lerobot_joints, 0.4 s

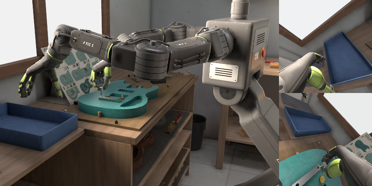R joints 88 -11 -94 60 67 -53 38, 538 214 115, 1 2 -100, 76 65 2, 11, tips 15 34 125, 24 60 125, 6 60 126, -10 43 56, -22 42 51. L joints 67 84 -58 86 72 -65 26, 482 579 184, 0 0 -100, -92 -39 0, 96, tips 15 12 123, 21 -106 124, 4 -106 125, -13 -107 122, -28 -104 102. Torso joints 368. Base. Camera -333 1240 496, 52 -80 -29, -84 -55 1
{"right_j1.pos": 87.6, "right_j2.pos": -10.6, "right_j3.pos": -94.2, "right_j4.pos": 59.7, "right_j5.pos": 67.5, "right_j6.pos": -52.9, "right_j7.pos": 38.0, "right_grip.pos": 11, "right_thumb_x.pos": 15.2, "right_thumb_y.pos": 33.8, "right_thumb_z.pos": 124.6, "right_index_x.pos": 23.6, "right_index_y.pos": 59.8, "right_index_z.pos": 125.4, "right_middle_x.pos": 6.3, "right_middle_y.pos": 59.7, "right_middle_z.pos": 126.0, "right_ring_x.pos": -10.1, "right_ring_y.pos": 43.3, "right_ring_z.pos": 55.6, "right_little_x.pos": -21.8, "right_little_y.pos": 42.1, "right_little_z.pos": 51.0, "left_j1.pos": 67.1, "left_j2.pos": 84.3, "left_j3.pos": -58.0, "left_j4.pos": 85.9, "left_j5.pos": 71.5, "left_j6.pos": -65.4, "left_j7.pos": 25.7, "left_grip.pos": 100, "left_thumb_x.pos": 15.0, "left_thumb_y.pos": 12.0, "left_thumb_z.pos": 123.1, "left_index_x.pos": 21.1, "left_index_y.pos": -105.7, "left_index_z.pos": 124.2, "left_middle_x.pos": 4.0, "left_middle_y.pos": -106.2, "left_middle_z.pos": 125.3, "left_ring_x.pos": -12.5, "left_ring_y.pos": -106.9, "left_ring_z.pos": 121.5, "left_little_x.pos": -28.1, "left_little_y.pos": -104.4, "left_little_z.pos": 102.2, "t1.pos": 368.1, "forward.pos": 0.0, "left.pos": 0.0, "turn_left.pos": 0.0}

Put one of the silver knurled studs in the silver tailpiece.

{"right_j1.pos": 85.1, "right_j2.pos": -9.7, "right_j3.pos": -91.9, "right_j4.pos": 61.9, "right_j5.pos": 62.3, "right_j6.pos": -54.1, "right_j7.pos": 39.3, "right_grip.pos": 0, "right_thumb_x.pos": 16.1, "right_thumb_y.pos": 46.9, "right_thumb_z.pos": 120.6, "right_index_x.pos": 22.3, "right_index_y.pos": 53.1, "right_index_z.pos": 123.2, "right_middle_x.pos": 5.9, "right_middle_y.pos": 53.3, "right_middle_z.pos": 123.6, "right_ring_x.pos": -10.2, "right_ring_y.pos": 43.6, "right_ring_z.pos": 55.3, "right_little_x.pos": -21.4, "right_little_y.pos": 42.0, "right_little_z.pos": 51.1, "left_j1.pos": 67.1, "left_j2.pos": 84.3, "left_j3.pos": -58.0, "left_j4.pos": 85.9, "left_j5.pos": 71.5, "left_j6.pos": -65.3, "left_j7.pos": 25.7, "left_grip.pos": 100, "left_thumb_x.pos": 15.0, "left_thumb_y.pos": 12.0, "left_thumb_z.pos": 123.1, "left_index_x.pos": 21.1, "left_index_y.pos": -105.6, "left_index_z.pos": 124.2, "left_middle_x.pos": 4.0, "left_middle_y.pos": -106.2, "left_middle_z.pos": 125.3, "left_ring_x.pos": -12.6, "left_ring_y.pos": -106.9, "left_ring_z.pos": 121.5, "left_little_x.pos": -28.2, "left_little_y.pos": -104.3, "left_little_z.pos": 102.2, "t1.pos": 368.4, "forward.pos": 0.1, "left.pos": 0.0, "turn_left.pos": 0.0}
